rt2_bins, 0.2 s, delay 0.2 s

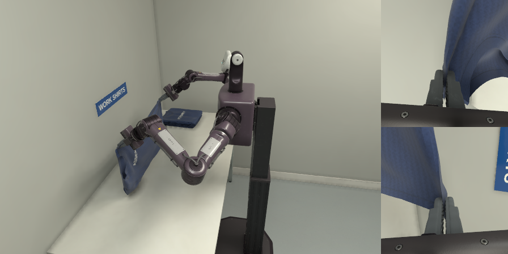R 594 -333 1212, 83 3 -56, 56 3 83, 3. L 602 291 1213, 80 -13 -59, -58 9 -81, 4. Base. Camera -23 1327 1909, 21 -86 -47, -97 -22 -4

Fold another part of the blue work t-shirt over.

0 111 129 113 127 140 132 241 111 128 113 131 139 126 255 128 128 128
